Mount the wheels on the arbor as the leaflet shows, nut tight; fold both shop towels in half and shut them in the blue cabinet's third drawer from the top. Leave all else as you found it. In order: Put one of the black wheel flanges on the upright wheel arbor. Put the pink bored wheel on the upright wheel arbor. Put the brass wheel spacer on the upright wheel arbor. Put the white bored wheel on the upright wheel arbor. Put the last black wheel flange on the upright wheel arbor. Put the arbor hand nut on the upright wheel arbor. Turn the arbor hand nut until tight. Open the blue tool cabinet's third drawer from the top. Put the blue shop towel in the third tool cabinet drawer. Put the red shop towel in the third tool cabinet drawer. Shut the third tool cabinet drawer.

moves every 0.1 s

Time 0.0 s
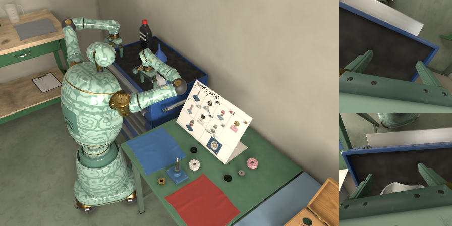C543 R466770604500600500431500573110e512729551 L401768704500600501431499572110e332704683

hold
R499497499 L499497499e501494497
R499492499e497488496 L499492499e502484493
R499486498e494478493 L499485499e503476490
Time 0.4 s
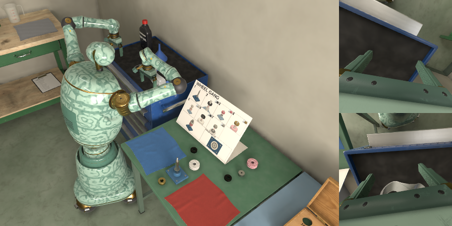C543 R466767604500600499431501573110e511727550 L401766704500600501431499572110e332701681

R499480498501500499500e492473492 L498479498501500499500e503471488
R499475499e492471492 L499475499e503469488
R499474500e491471493 L499474500e504470490
R499476500e492472493 L500476499e504472492
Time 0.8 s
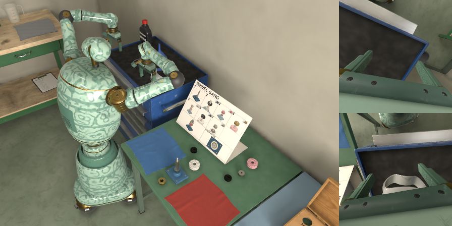C543 R466756603501600500431500573110e507714546 L400755704501600502431499572110e334687676

R500477500e492473494 L500478499e504474493
R500478500e493475494 L500478500e503476494
R500480499e493476495 L499479500e502478495
R499482500e494478495 L499481500e502479496
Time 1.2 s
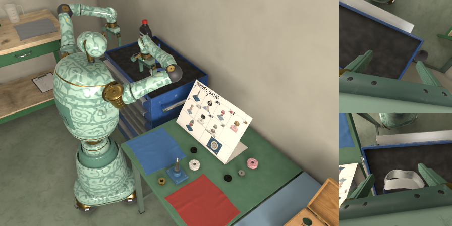C543 R466747603501600500431501573110e504702544 L400746704500600502431499572110e335677674

R499480500e494477496 L500480500e503479496
R500479500e494477496 L500480500e503479496
R500481500e494478496 L500481500e503480497
R500482499e495478496 L500482500e503480497
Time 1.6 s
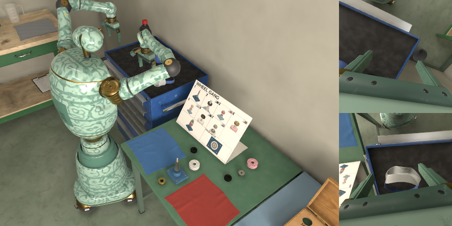C543 R466739604501600500431501573110e501692542 L400737704500600502431499572110e336667672

R500480500e494477496 L500480500500500500500e503480497
R500479500e494477496 L500480500e503480497
R501483500e495479497 L500484500e503482498
R501490500e496483498 L500489500500500500500e503485500
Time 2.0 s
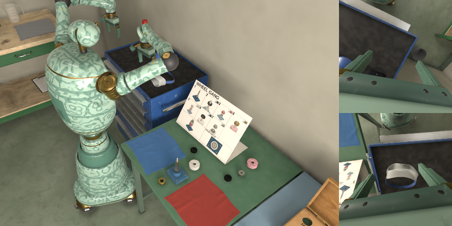C543 R466731604501600500431500573110e499682540 L401730704500600501431499572110e338659671

R500496500e498491499 L501496500
R500499500500500501500
hold
R500498500500500500500
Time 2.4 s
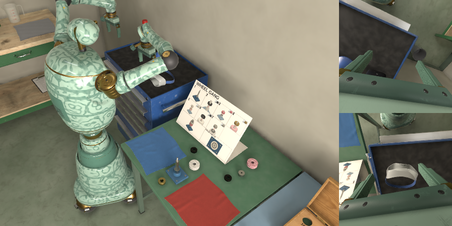C543 R466731604500600500431500573110e499680540 L401730704500600501431499572110e338657671

hold
R499499499500500501500 L498499499500501500460
R498503499501502508500 L497500496501509500460e491506505
R498506498503505517460 L496500491503519501468e482515510
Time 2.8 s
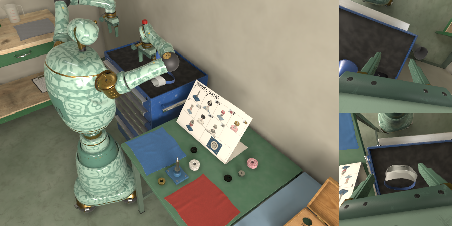C543 R466732604491600501433493574110e499682539 L400730703500600502439498579070e337658672

R498507497506509526460 L495501487504528501500e478522514
R498505498507511531460 L494502486505533501500e479519511
R500502500509513533484 L494502486505535501500e483513506
R504499502510515532500 L495503486505536502500e486511504
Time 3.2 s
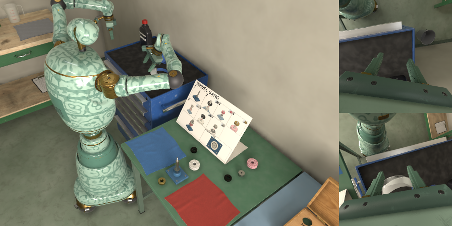C543 R465734603449584518459458581057e505699526 L398731697501599510485490598060e328666676

R508495504512517530500 L496503488505536503500e489511504
R512492506513519529500 L497503489505536503500e491509503
R517488509514521527500 L497503490505536503500e492507502
R521484512515522526500 L498503490505536504500e493508503
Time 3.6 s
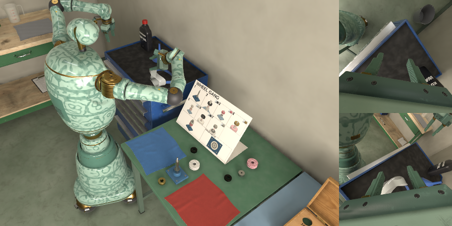C543 R472729607430551550507434575057e504713511 L397732692504598517540483590060e323670678

R525482515516524524500 L499504491505536504500
R529480517516526522500 L500505492505536504500
R531478519515527520500 L501505493505536504500
R534478520515528518500e493510485 L501504493505535504500
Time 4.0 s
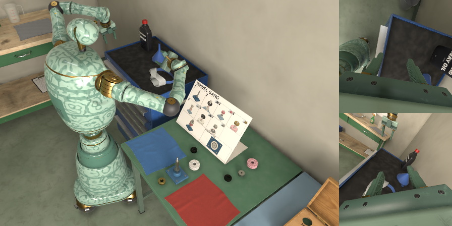C543 R485721615446514583554430547057e500721500 L397734689508597522583482553060e321674679

R535478522514530518500 L501505493505535504500
R536479523512531518500 L502505493505536504500e495514505
R535480523511531518500 L502505493505536504500e496515505
R534482522509531518500 L502505493506536504500e495514504
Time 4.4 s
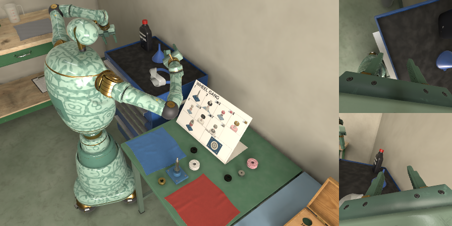C543 R499713624483492598581441509057e499725499 L398736686513596523599485507060e319680681

R532487522506532519500 L502505492506536504500
R531492522503532519500e510494529 L503505492506536504500
R530502522496531518500e511491537 L503505492507535503500
R528513521488529517500e510487544 L503505492507533502500
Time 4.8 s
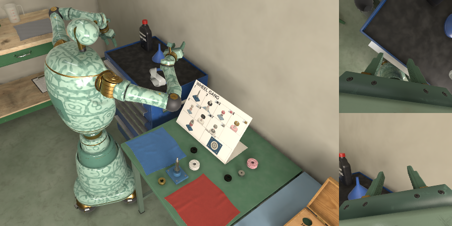C543 R514711633533491594587466466057e503723511 L399739683520595524588494452060e317685682

R525519519481526516500e508482547 L502504493505526502500
R522522516476523516500e505478549 L501502495504519502500
R517520511473519517500e502474548 L500501497502511501500
R513516508471516519500
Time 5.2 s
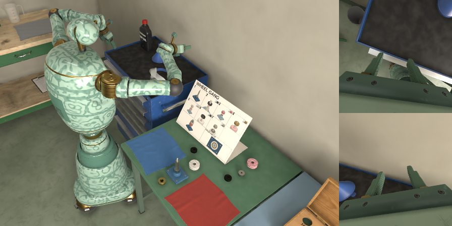C543 R526721640562538569579471445057e505715530 L400740681524594523569500428060e316688683

R507509505472512522500
R500502502475508526500 L500499500
R491494501480504529500
R482488501484501530500
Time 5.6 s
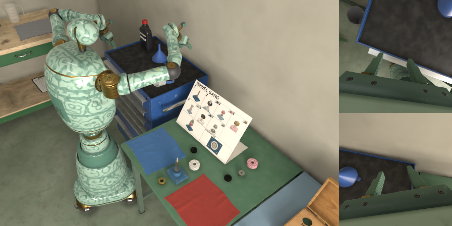C543 R526722641544579542582484445057e502701548 L400740681524594523569500428060e316688683

R480487502489498525500
R482488502494497518500
R489493501498498510500
hold
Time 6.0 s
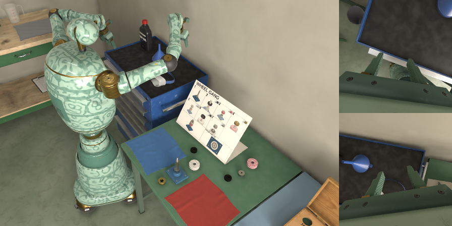C543 R520718642523590536585499448057e498694556 L400740681524594523569500428060e316688683

R499499500500500501500
hold
hold
hold
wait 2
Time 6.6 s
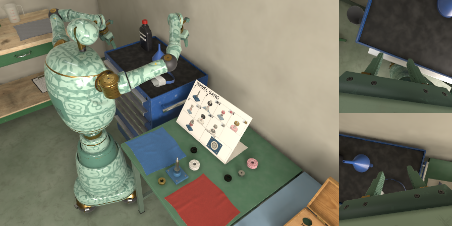C543 R520718642522591536585500448057e498694556 L400740681524594523569500428060e316688683

R500499499 L499499499
hold
hold
hold
B497500496
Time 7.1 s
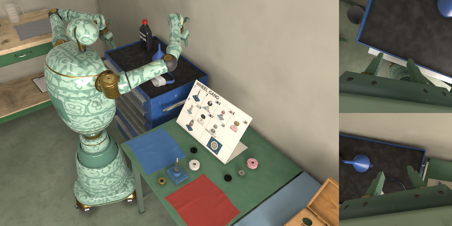C543 R520718642522590536585500448057e498694556 L400740681524594523569500428060e316688683

B488501483
B477502465
L498498496 B468503452
B465503447
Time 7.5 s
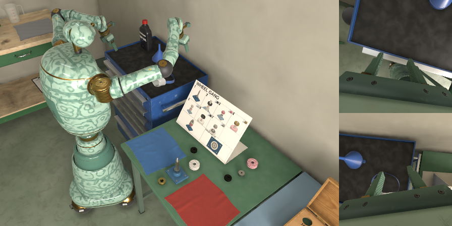C543 R520718622526591534580500440057e489694538 L405740672526594521562500422060e320688682

B468503451
B476502463
B487501481
B495497494
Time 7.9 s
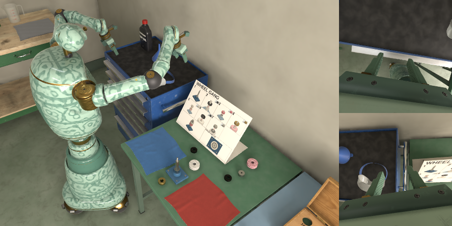C543 R518717598529590531573500432057e478694519 L408740661529594518553500415060e326688681

B497489495
B495481491
B492473487
B490466483
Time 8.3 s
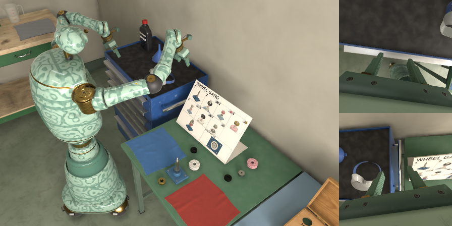C543 R521718586530591530571500430057e480694508 L414740652529594517550500414060e332688673

B489461480
R500500499 B487456478
B486453476
B485452475
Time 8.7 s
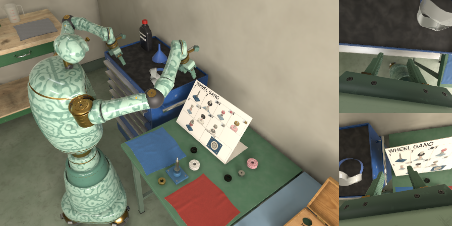C543 R529718556532591528566500425057e482694480 L426740629530594515545500410060e346688656

B485452475
B486454477
B488459479
B490464481
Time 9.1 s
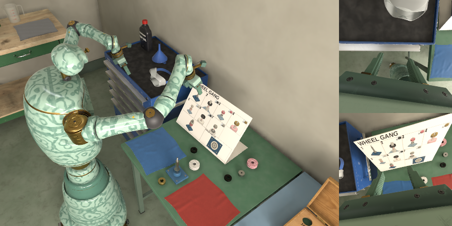C543 R534718526534590526561500421057e482694451 L435740605531594513539500408060e359688636

B491469484
B493477488
B496486493
hold
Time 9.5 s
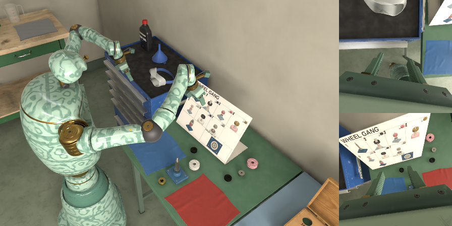C543 R536717505535590525557500418057e481694436 L441740589532594512535500406060e365688625

hold
hold
hold
hold
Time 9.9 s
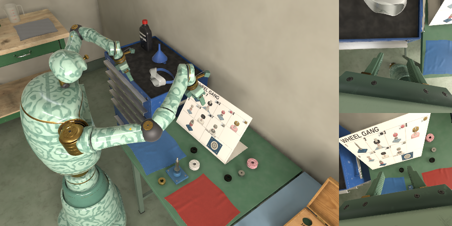C543 R536718506535590524557500418057e481694436 L441740589532594512534500406060e365688625

R500515499
R500531500
R500543500
R500550498
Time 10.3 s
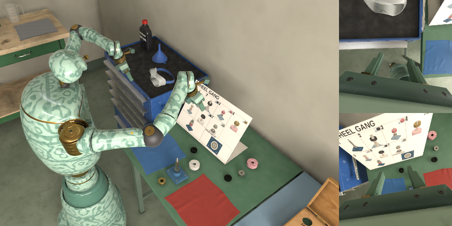C543 R536730506535591524557500418057e482701433 L441740589532594511534500406060e365688625

R500553498
R500553499
R500553499
R500553498
